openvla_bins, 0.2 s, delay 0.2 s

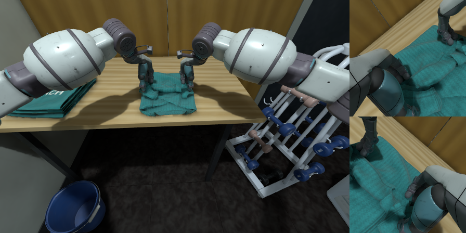R 62 -162 711, 1 75 66, -26 -63 73, 55, tips 21 20 153, 30 96 155, 6 96 155. L -136 -159 689, 2 77 64, -16 63 -76, 71, tips 21 -13 153, 30 -104 154, 6 -105 155. Base. Head -3 44. Camera 431, 0 -72 -70

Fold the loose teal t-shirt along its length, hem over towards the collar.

128 128 128 128 128 128 88 128 130 128 128 125 128 128 125 128 128 128 128 128 128 128 122 128 126 128 128 131 128 128 131 128 128 128 128 128 128
